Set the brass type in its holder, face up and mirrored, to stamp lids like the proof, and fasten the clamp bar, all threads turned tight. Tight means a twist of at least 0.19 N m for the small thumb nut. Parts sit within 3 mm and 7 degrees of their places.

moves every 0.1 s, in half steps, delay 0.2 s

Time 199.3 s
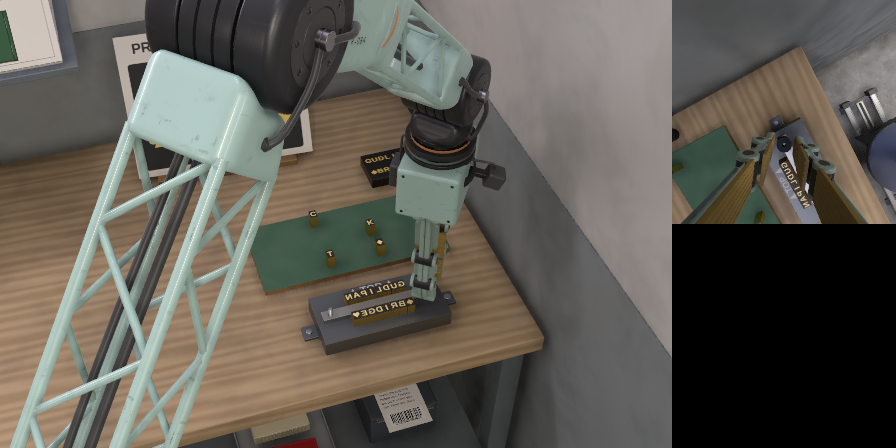C545 R534756479499600500475500403032e489598399

R500500500500420500500
R500500500500422500500
R500500500500422500500
R500500500500420500500
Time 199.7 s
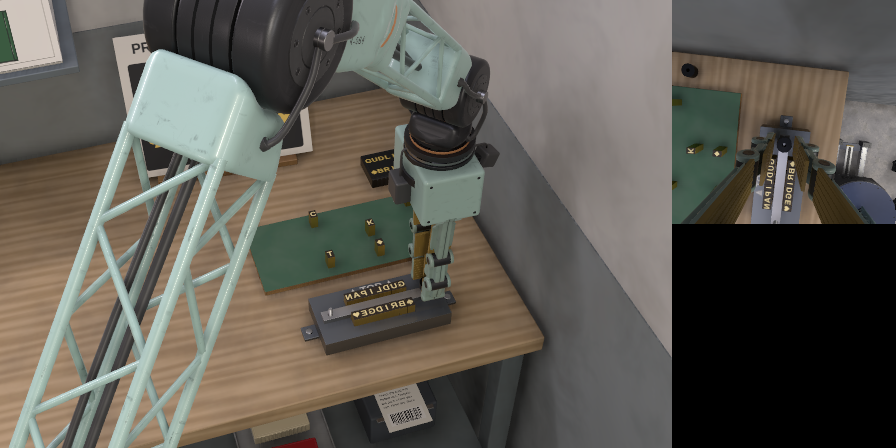C545 R534756479500600500528501404032e488597399

R500500500500420500500
R500500500500420500500
R500500500500420500500
R500502500500422500500
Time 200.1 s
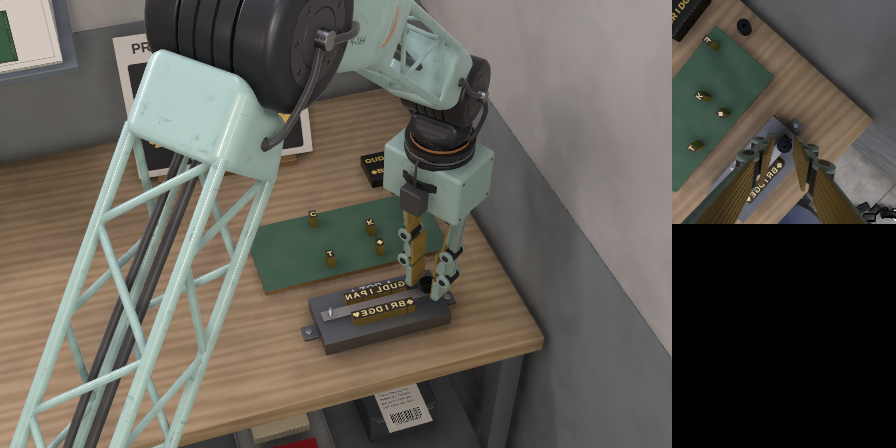C545 R534756479499600500582501442032e488597399

R500500500500422500500
R500498500502420499500
R500500500502420499500
R500500500500422500500
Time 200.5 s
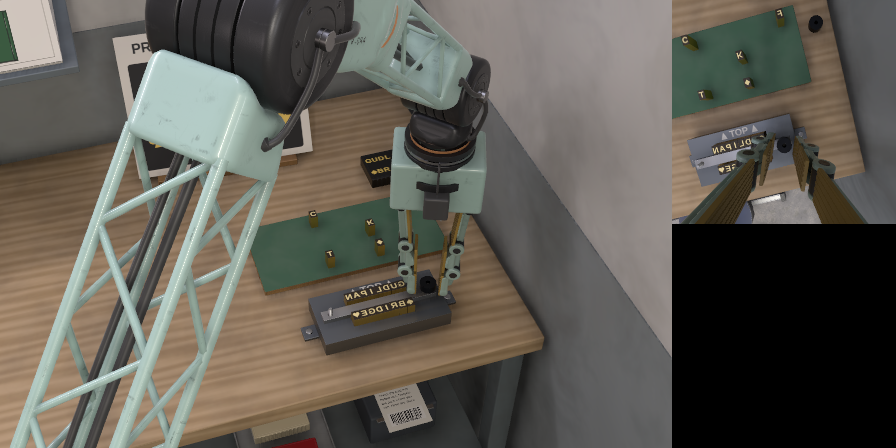C545 R534756479499600500600501499032e488598399

R500500500500422500500
R500500500500420500500
R500500500500420500500
R501502502500420500500
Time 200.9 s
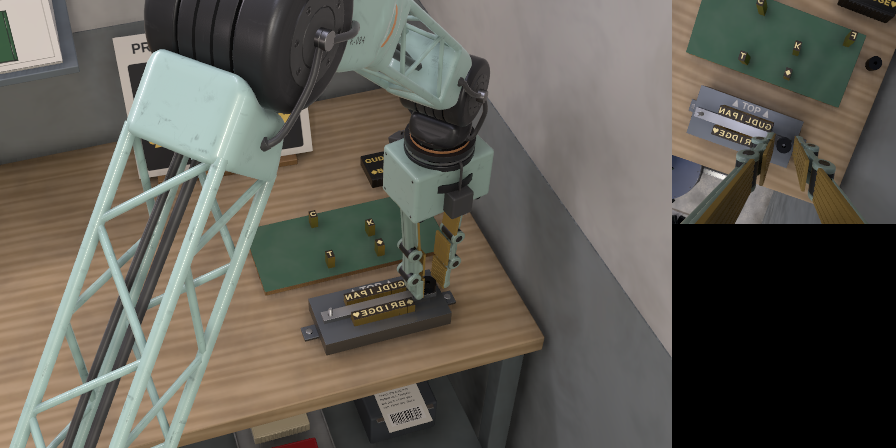C545 R534756479500600500583500556032e488597399

R500500500500420500500
R500498500500422500500
R500500500500422500500
R500500500500420500500
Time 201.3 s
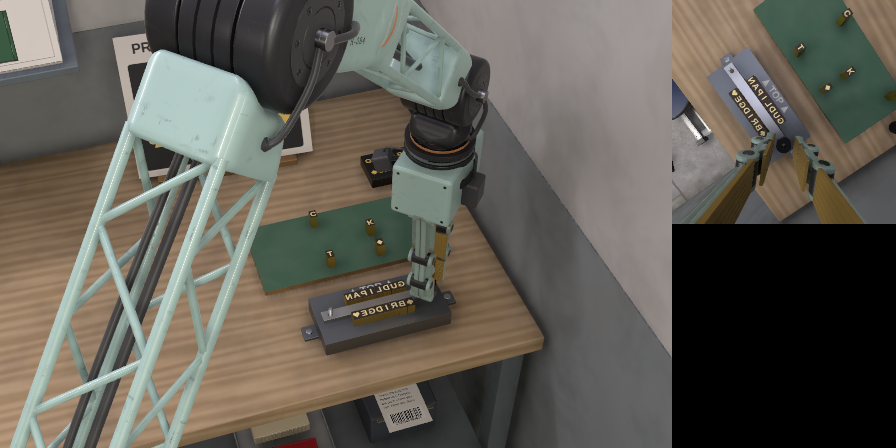C545 R534756479500600500536500593032e488598399

R500500500501420502500
R500500500501420502500
R502500499502422499500
R500500500502430499500
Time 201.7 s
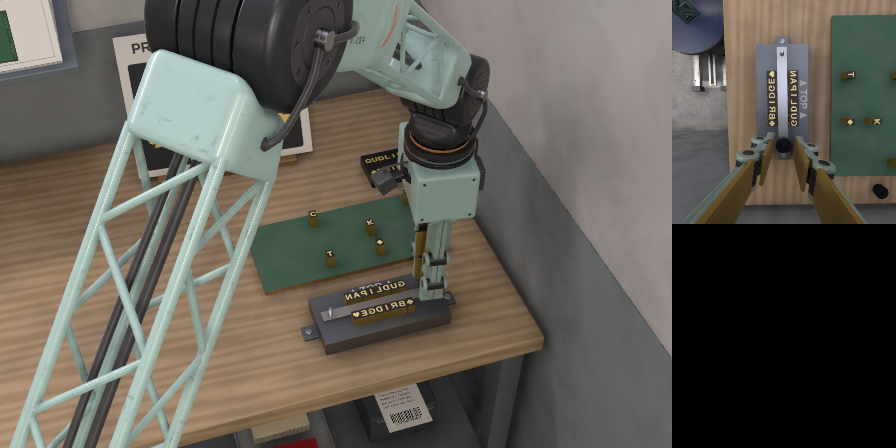C545 R534756479499600500477500597032e488598399

R500498500500438500468
R500500500500460500500
hold
hold
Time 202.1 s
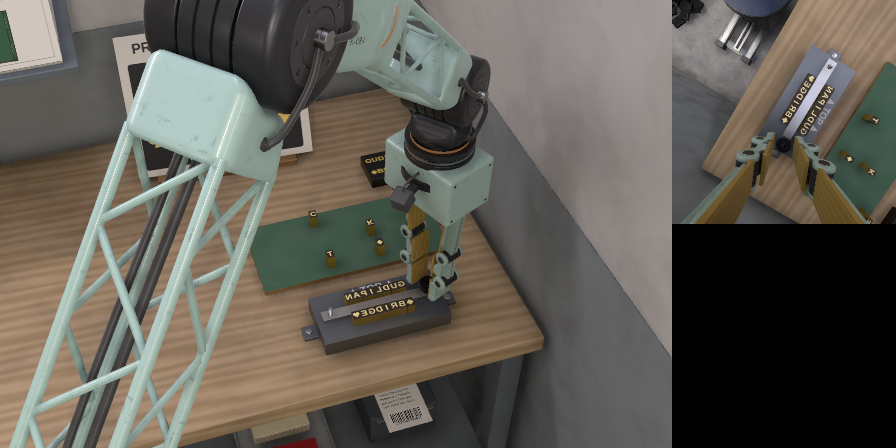C545 R535756479500600500431500572032e488597399

hold
hold
R500500500500502500500
R500500500500520500500
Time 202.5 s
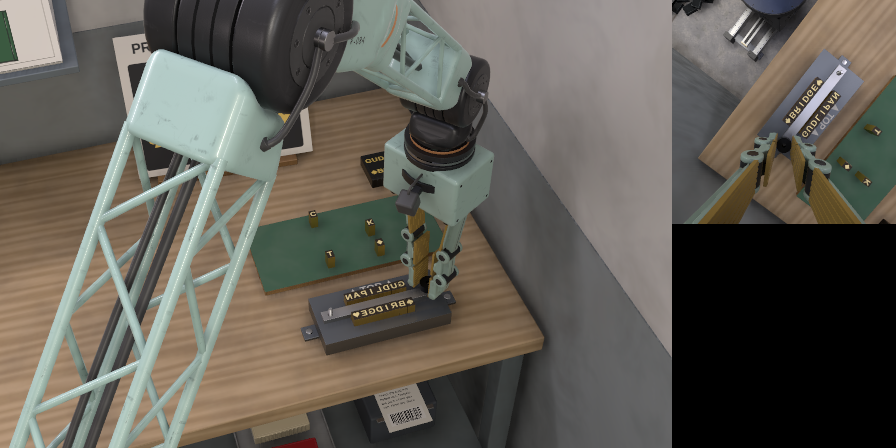C545 R534756479500600500426500567024e488597399

R500500500500544500500
R498500501500562500500
R498500501500574500500
R500500500500578500500
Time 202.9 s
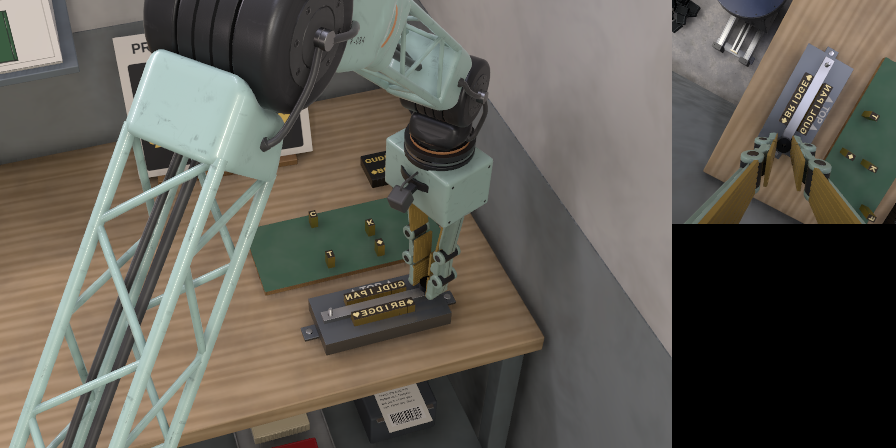C545 R534756479500600500443500582023e488597399

R500500500498578501500
R500500500498580501500
R500500500500580500500
R500500500500580500500
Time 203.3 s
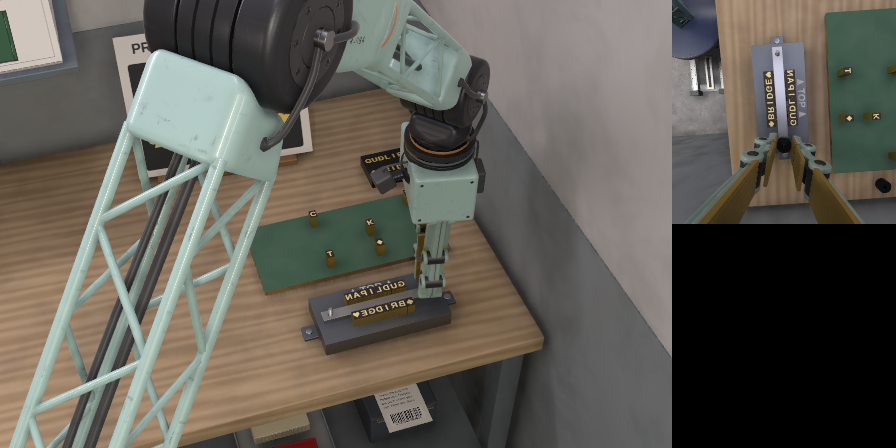C545 R534756479500600500498500600023e488597399

R500500500498580501500
R498500501498580501500
R498500501500578500500
R500500500500578500500
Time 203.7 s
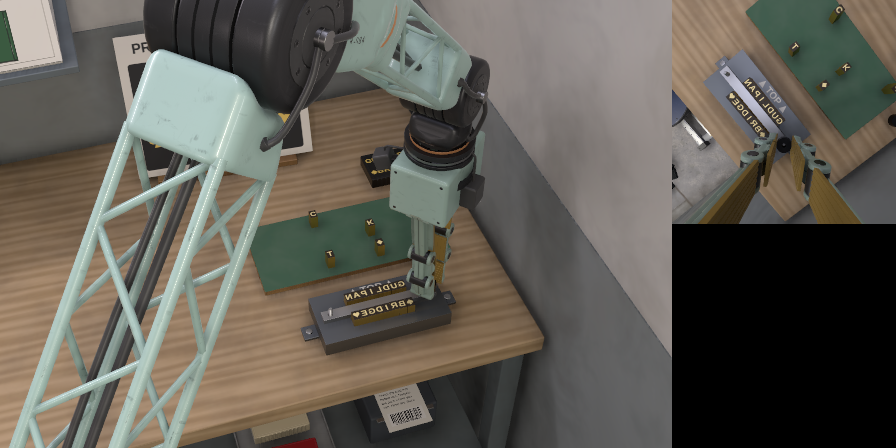C545 R534756479500600500549500587023e488597399

R500500500498580501500
R500500500500580500500
R500500500501580502500
R500500500501580502500
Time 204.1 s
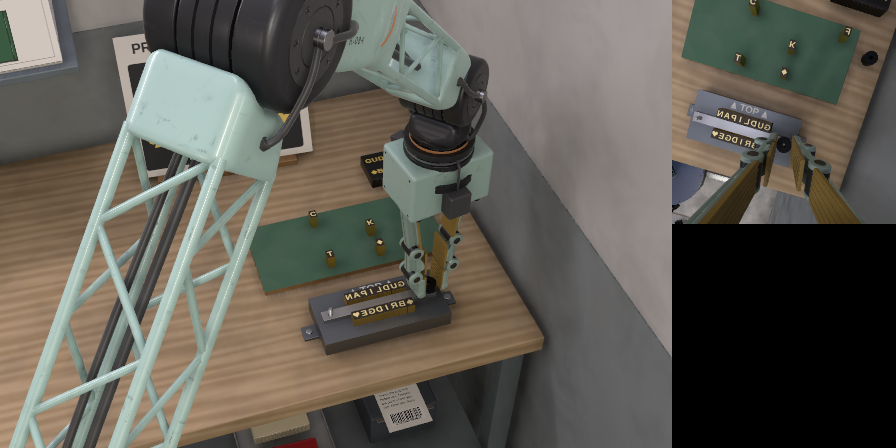C545 R534756479500600500593500538023e488597399

R500500500498580501500
R498500501498580501500
R498500501500580500500
R500500500500578500500
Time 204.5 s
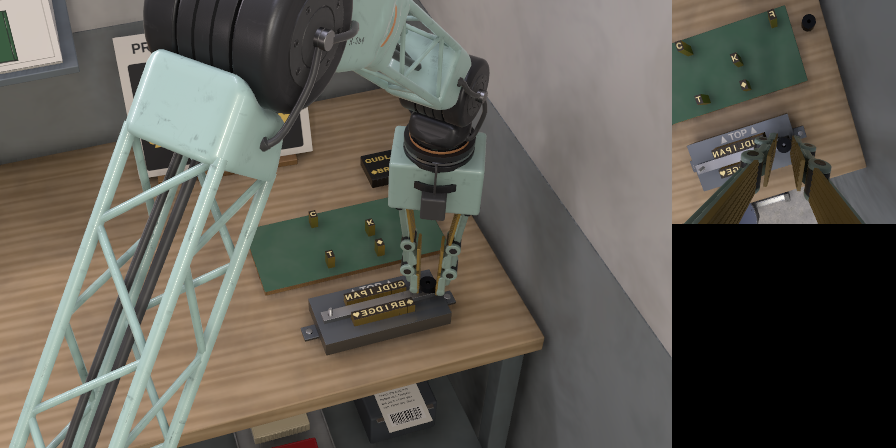C545 R535756479500600500598500478023e488597399

R500500500500578500500
R500500500500580500500
R498500501500580500500
R498498501500580500500
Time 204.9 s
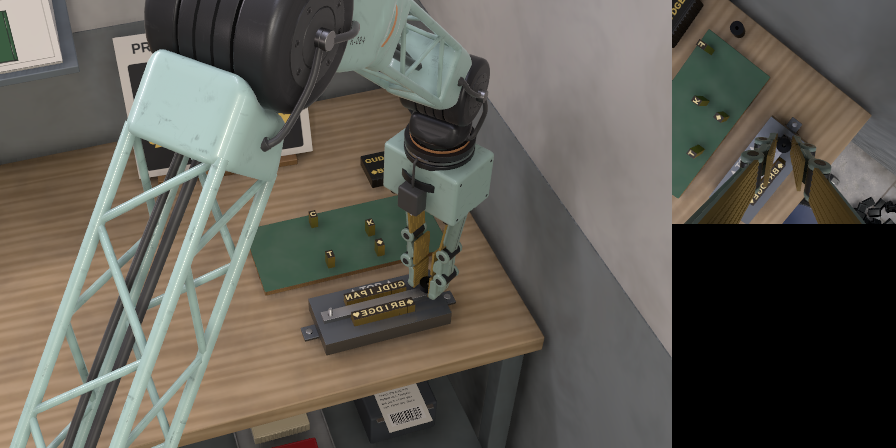C545 R535756479500600500568500427023e488598399

R500498500500580500500
R500498500500578500500
R500498500500578500500
R498498501500580500500
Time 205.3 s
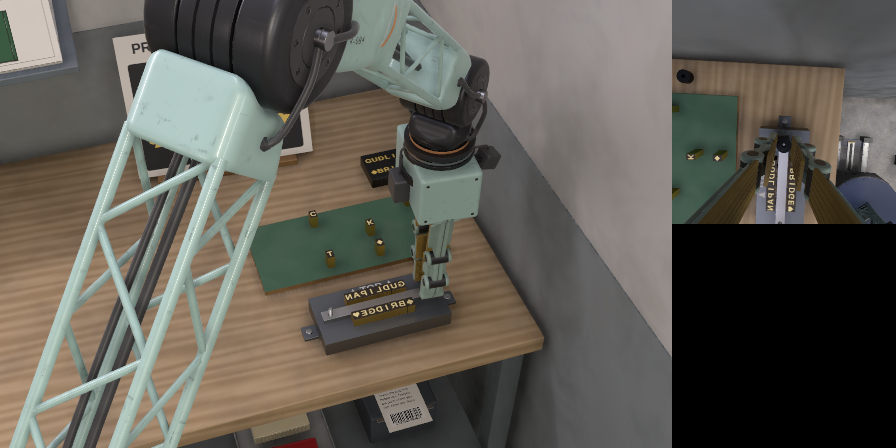C545 R535756479500600500515500401023e488597399

R498498501500580500500
R498498501501580502500
R500498500501580502500
R500498500500580500500
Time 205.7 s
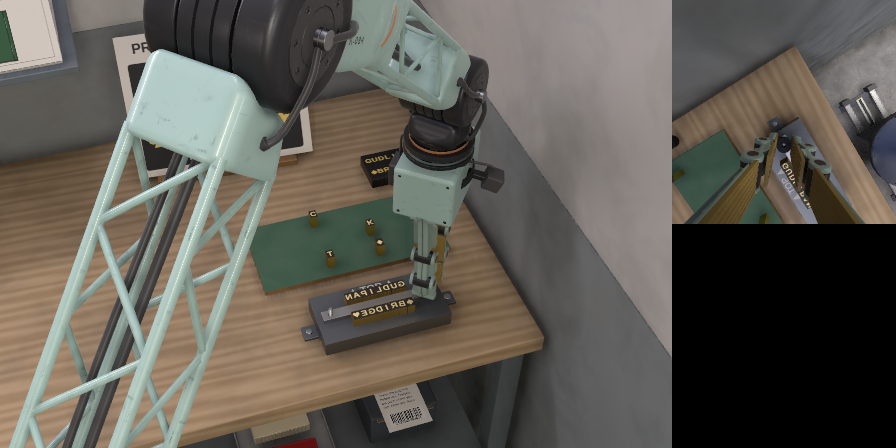C545 R535756479500600500456500410023e488597399

R498498501498578501500
R498498501500580500500
R498498501501580502500
R498498501501580502500
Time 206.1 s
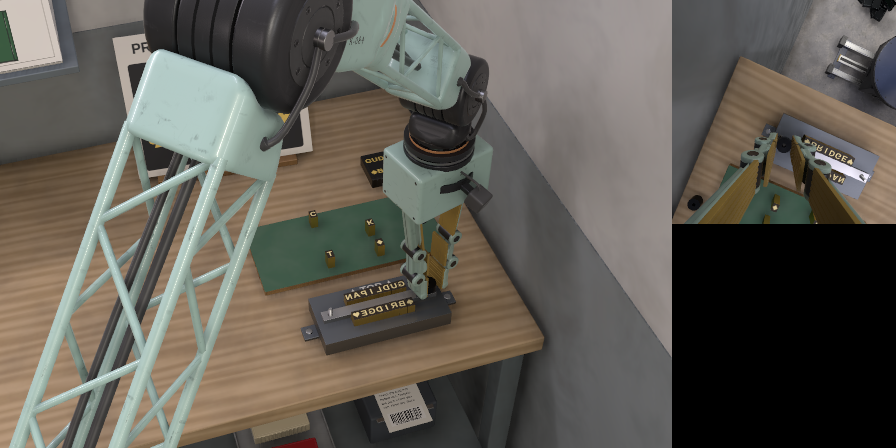C545 R535756479500600500413500451023e488598399

R500498500500578500500
R500498500500572500500
R498498501500562500500
R498498501500538500500
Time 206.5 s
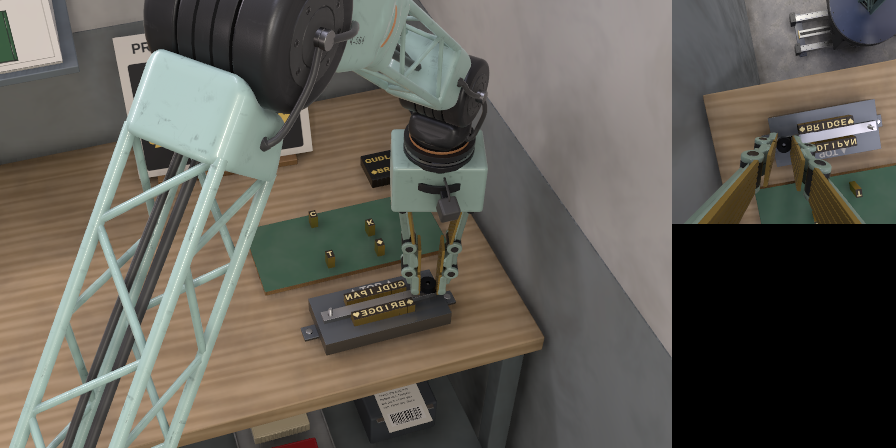C545 R535756479500600500400500508023e488597399

R498498501501514502500
hold
hold
R500498500500500500510
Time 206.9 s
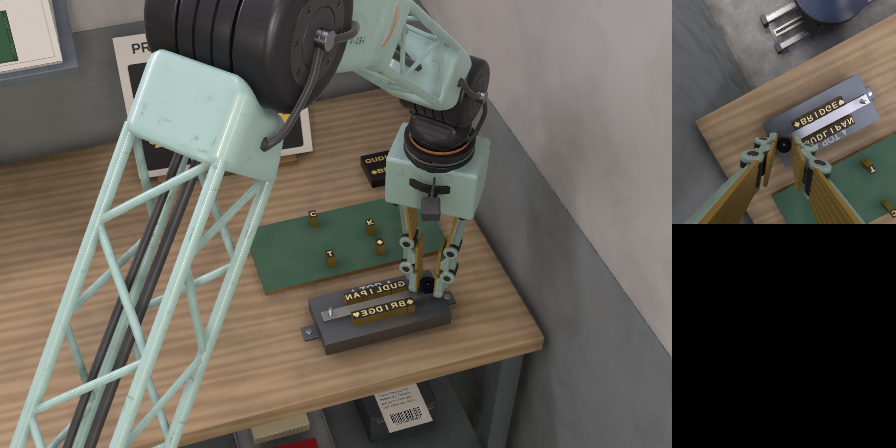C545 R534756479500600500405500531023e488597399

R500498500500500500508
hold
hold
R500500500500490500500
R500500500500468500500
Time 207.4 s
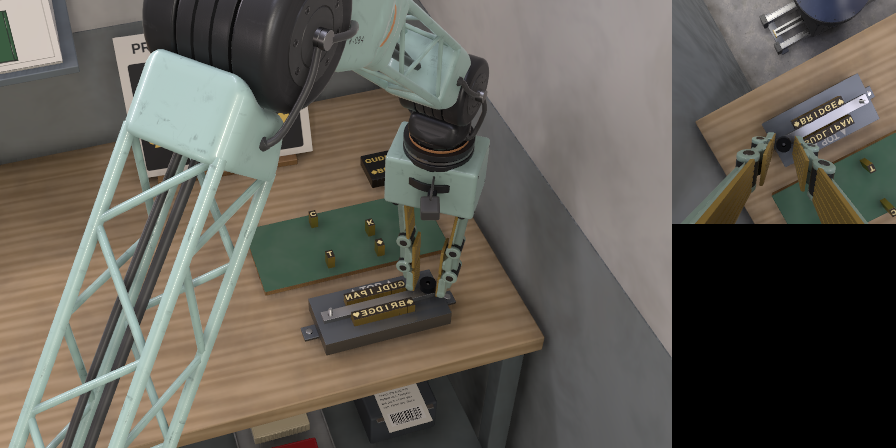C545 R534756479500600500405500532032e488597399

R500500500500446500500
R500502500500430500500
R500500500501424502500
R500500500501422502500
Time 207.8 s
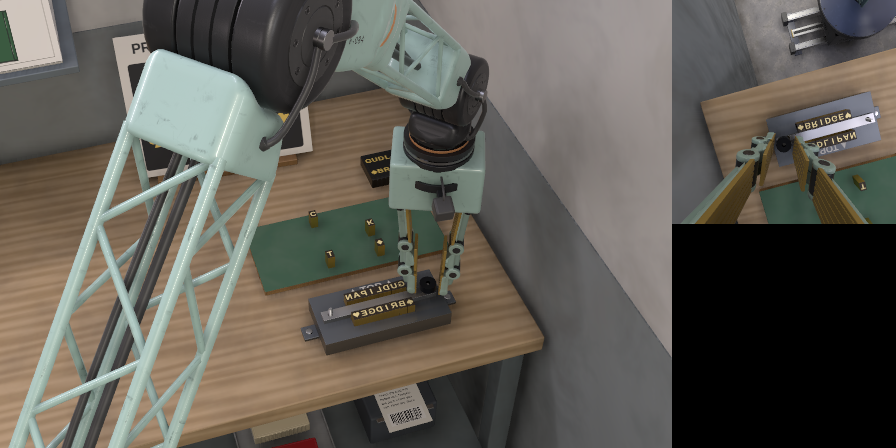C545 R534756479500600500400500503032e488597399

R500500500500420500500
R500500500500420500500
R500500500500420500500
R500500500500420500500
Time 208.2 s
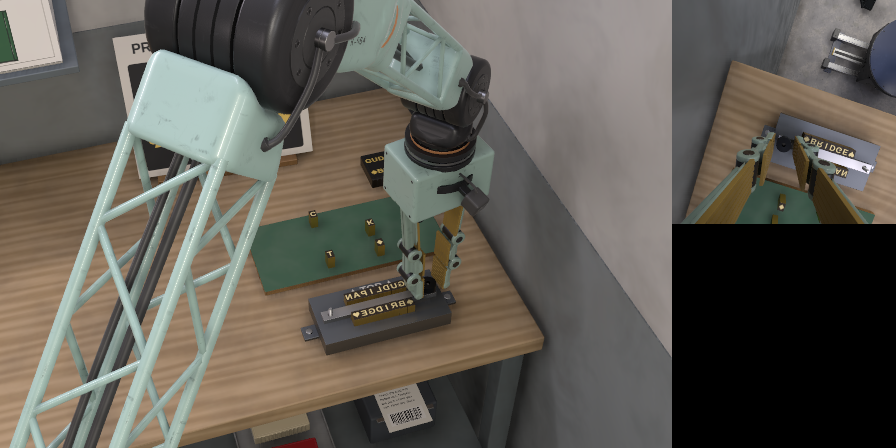C545 R534756479499600500416500446032e488597399

R500500500500420500500
R500500500502422499500
R500500500502422499500
R500500500500420500500
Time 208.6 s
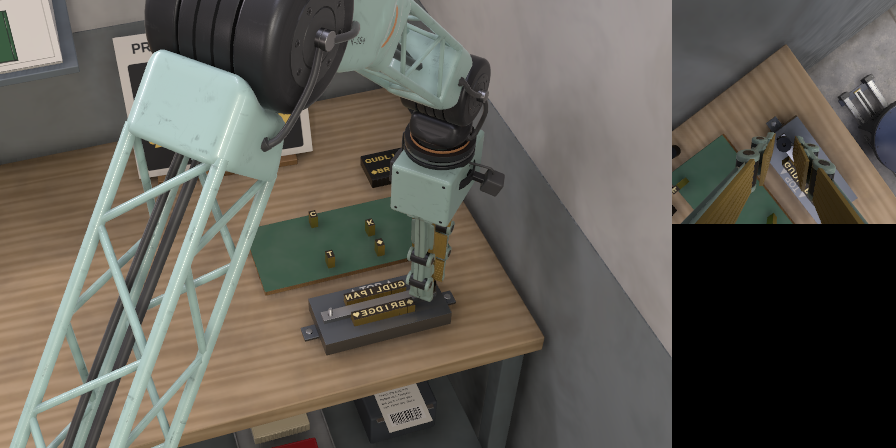C545 R534756479499600500461500408032e488598399

R500500500500420500500
R500500500500422500500
R500500500500422500500
R501500502500420500500
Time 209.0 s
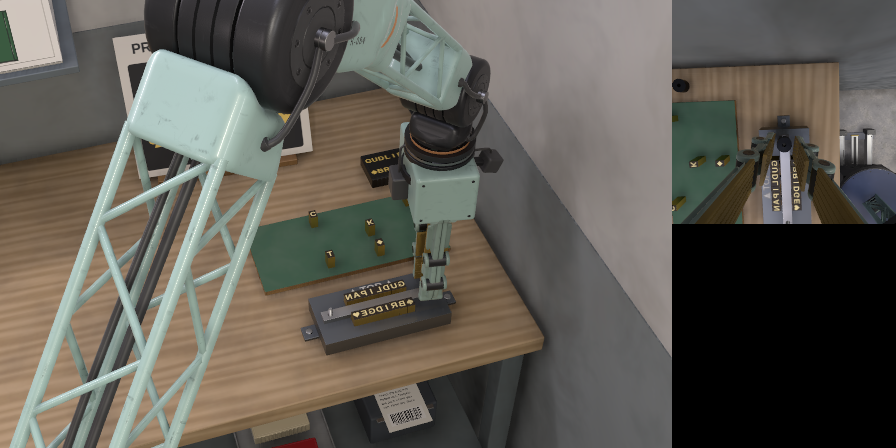C545 R534756479500600500520500402032e488597399

R500500500500420500500
R500500500500420500500
R500500500500420500500
R500500500500422500500
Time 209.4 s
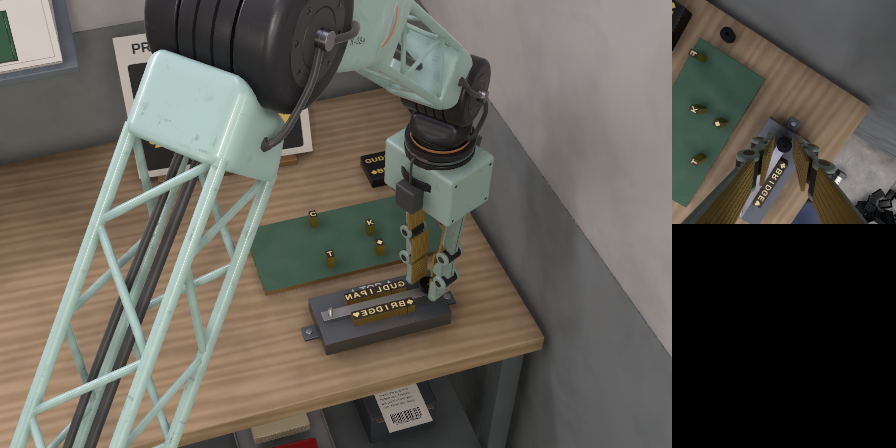C545 R534756479499600500572500431032e488598399

R500500500500422500500
R500500500502420499500
R500500500502420499500
R500498500500422500500
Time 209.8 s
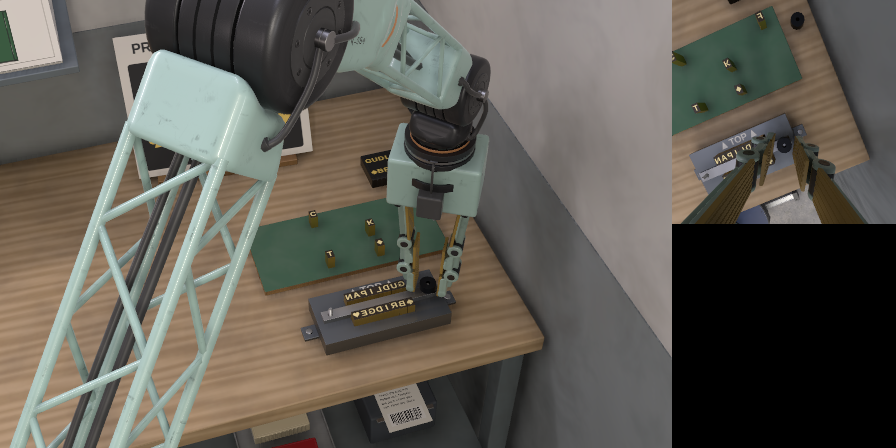C545 R534756479500600500599500484032e488598399

R500500500500422500500
R500500500500420500500
R500500500500420500500
R500500500500420500500
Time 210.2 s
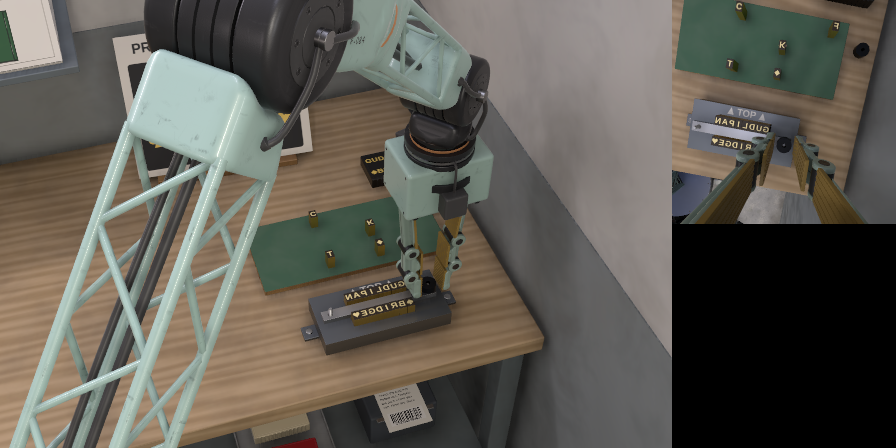C545 R534756479500600500594500535032e488597399

R500500500500420500500
R500500500500422500500
R500502500500422500500
R500500500500420500500
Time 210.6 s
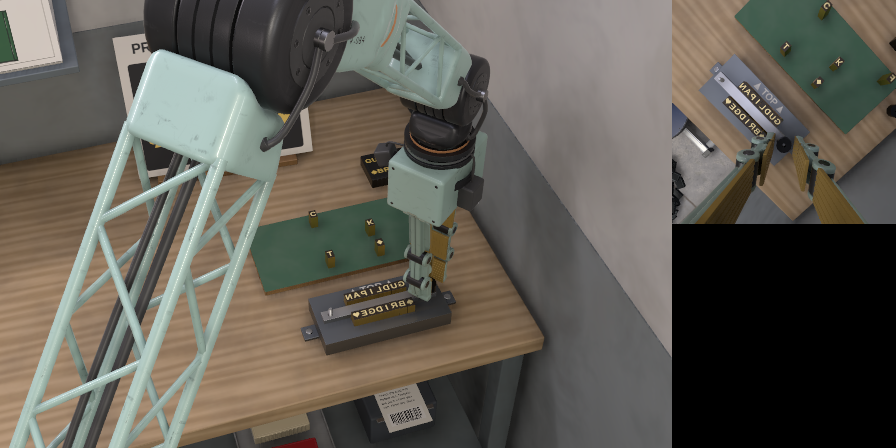C545 R534756479500600500550500586032e488597399

R500500500500420500500
R500500500501422502500
R500500500501422502500
R500500500502420499500
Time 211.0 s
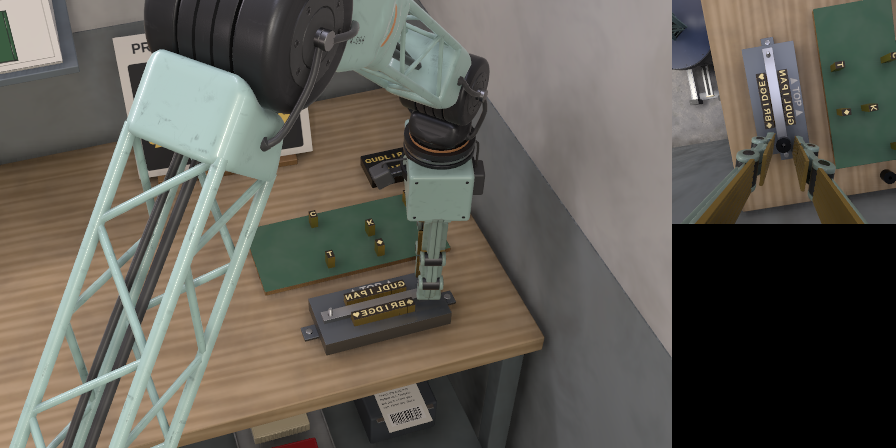C545 R534756479500600500492500600032e488598400

R500500500502424499500
R500498500500432500500
R502500499500450500468
R500500500500474500500
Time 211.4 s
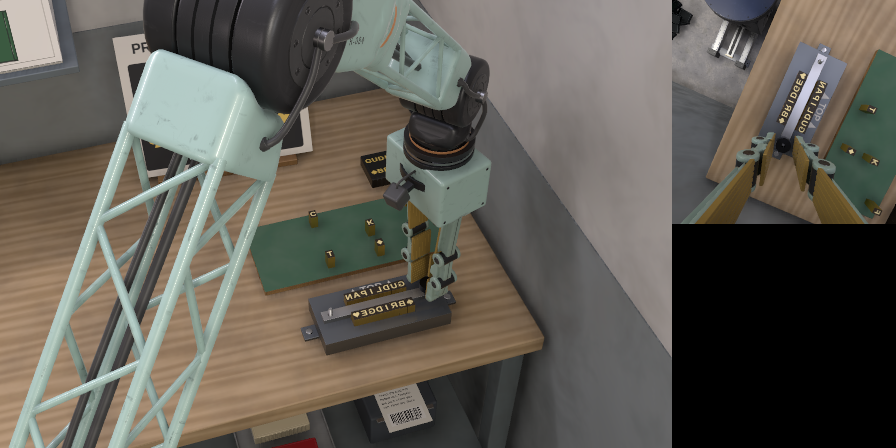C545 R534756479500600500439500579032e488597399

hold
hold
hold
hold
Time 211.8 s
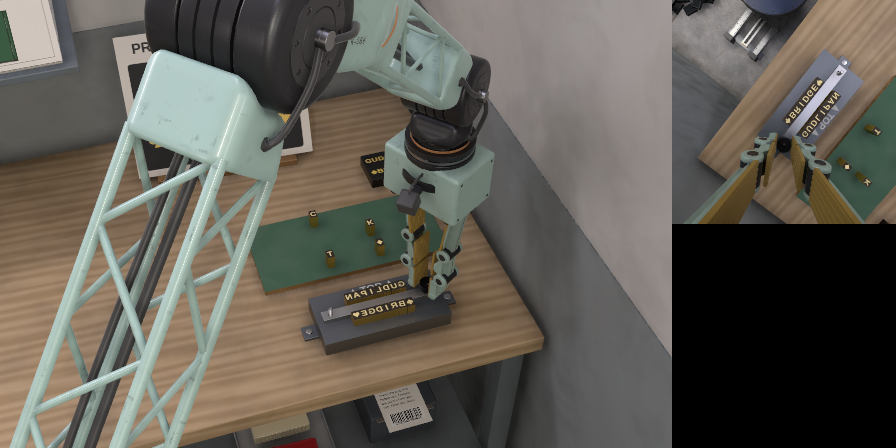C545 R535756479499600500426500567024e488597399

R500500500500510500500
R500500500500532500500
R500500500500554500500
R498500501500568500500
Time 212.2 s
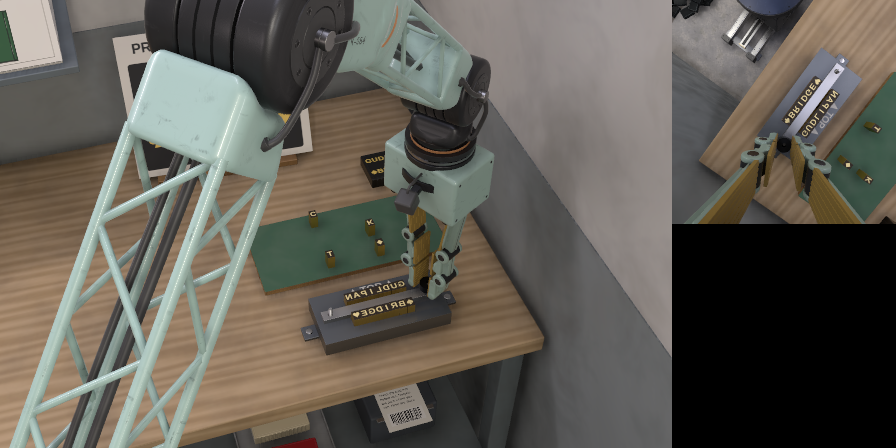C545 R535756479500600500430500572023e488597399

R498500501500576500500
R500500500500580500500
R500500500500580500500
R500500500500578500500
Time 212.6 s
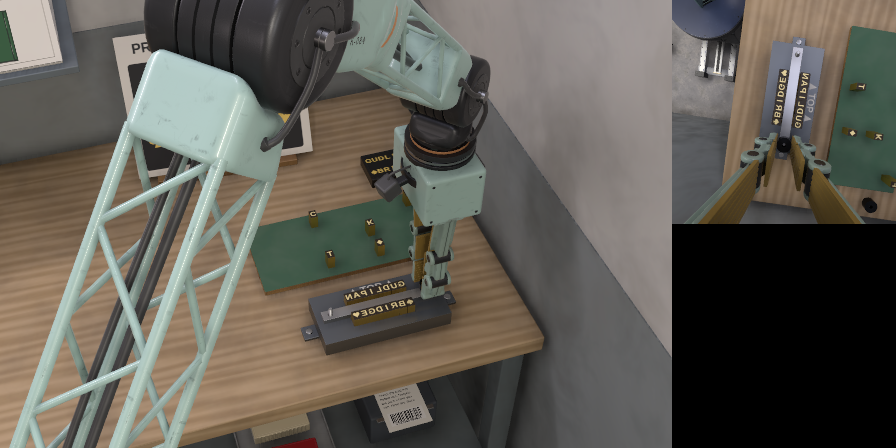C545 R534756479500600500476500597023e488597399

R498500501500578500500
R498500501498580501500
R500500500500580500500
R500500500500580500500
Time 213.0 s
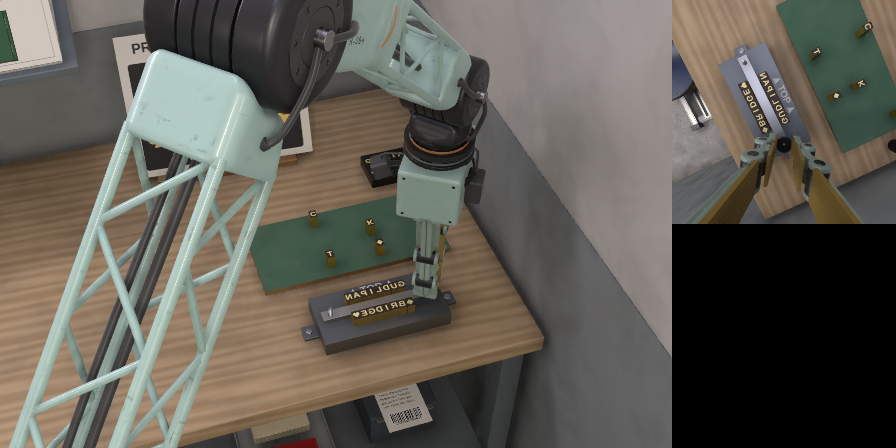C545 R534756479500600500535500594023e488597399

R500500500498580501500
R500500500500580500500
R500500500500580500500
R500500500499580503500
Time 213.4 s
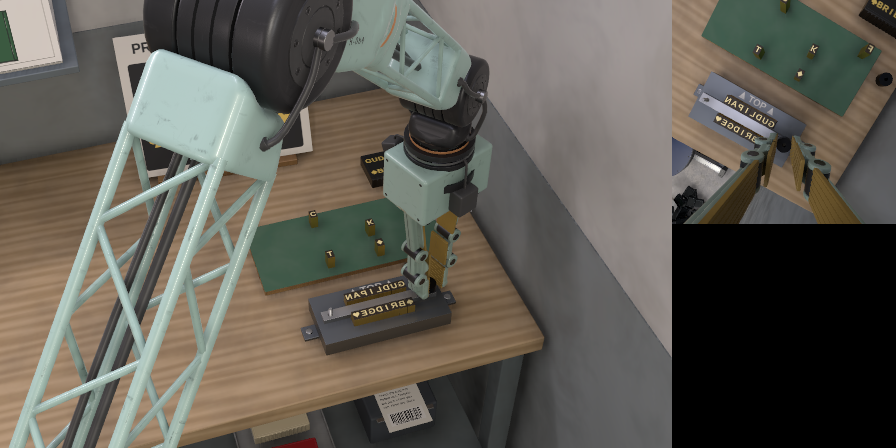C545 R534756479500600500582500557023e488597399

R498500501500578500500
R500500500500578500500
R500500500501580502500
R500500500501580502500
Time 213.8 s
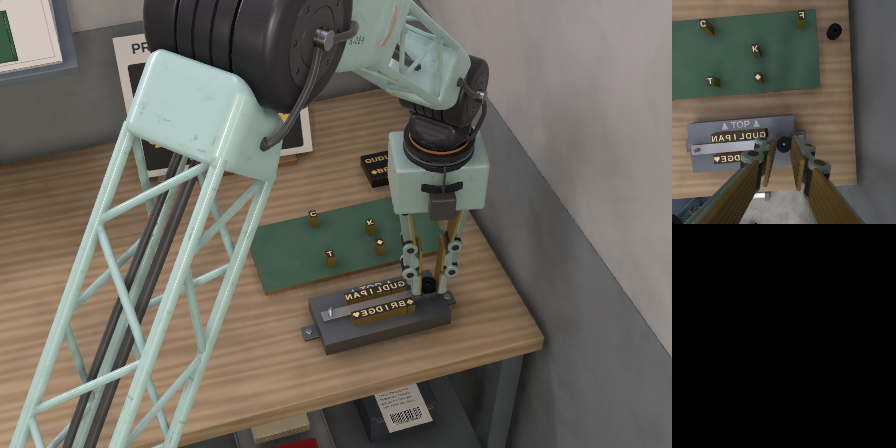C545 R534756479500600500600500501023e488597399

R500500500498580501500
R498500501498580501500
R498500501501580502500
R500500500500580500500
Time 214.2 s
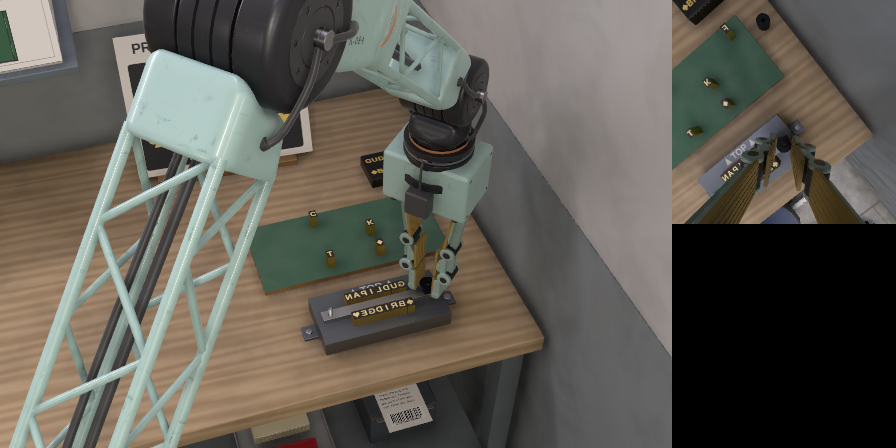C545 R535756479500600500583500444023e488597399

R500500500500580500500
R500500500500580500500
R498498501500578500500
R498498501500578500500
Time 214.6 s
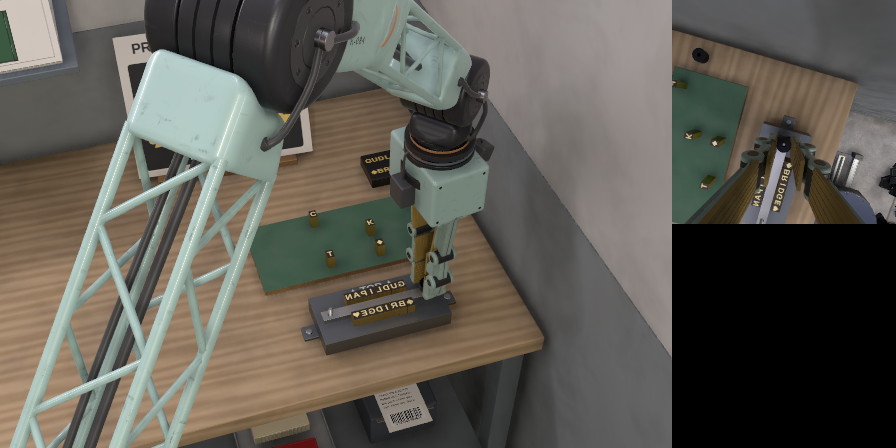C545 R535756479500600500536500407023e488597399

R498498501500580500500
R500498500500580500500
R500498500500580500500
R500498500500580500500
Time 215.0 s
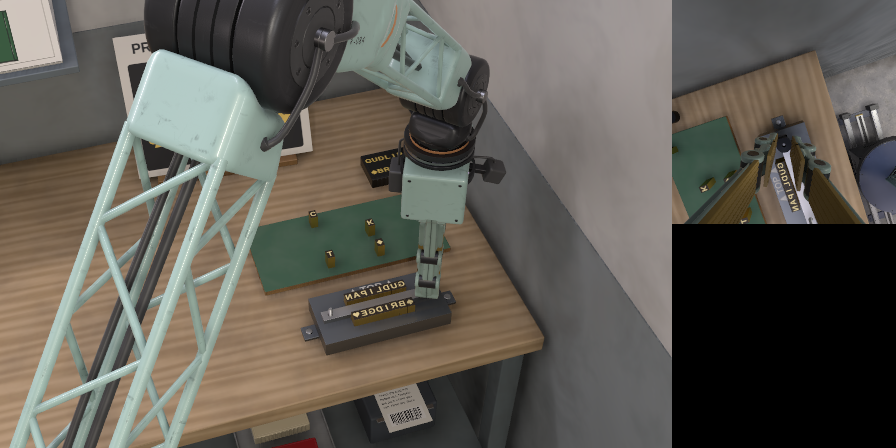C545 R535756479500600500477500403023e488597399

R498498501500580500500
R498498501500578500500
R498498501500578500500
R500498500500580500500
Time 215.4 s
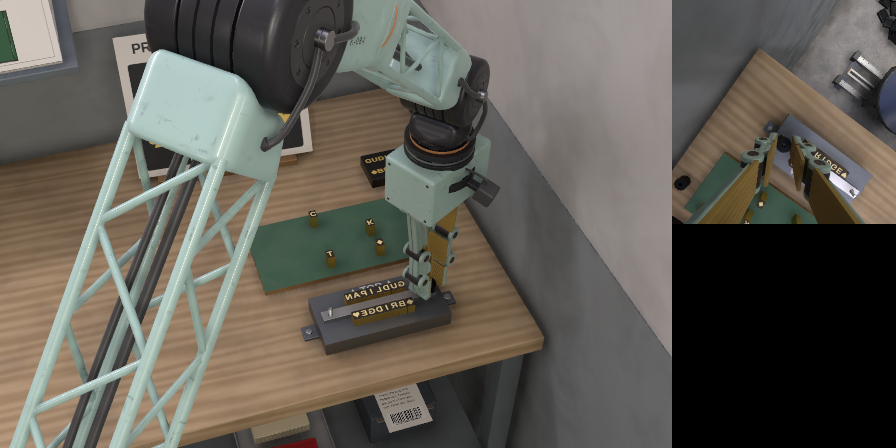C545 R535756479500600500426500433023e488597399

R500498500500580500500
R498498501500580500500
R498498501500576500500
R498498501500566500500
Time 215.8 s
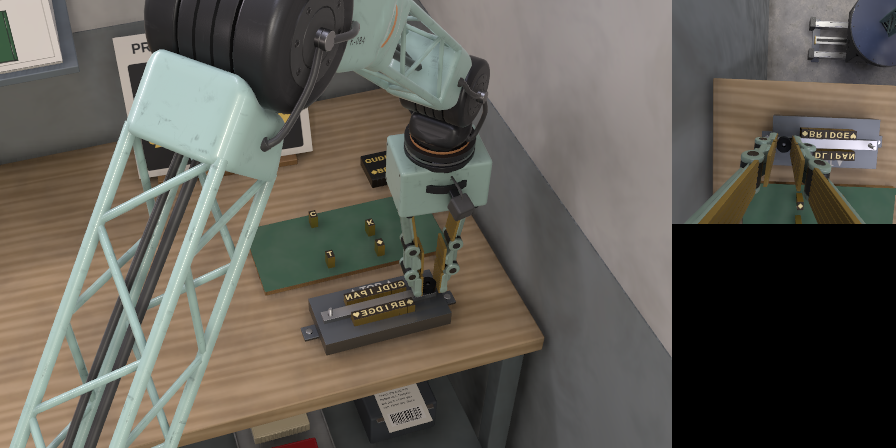C545 R535756479500600500401500487023e488597399

R500498500500550500500
R500498500500526500500
R498498501500508500500
hold
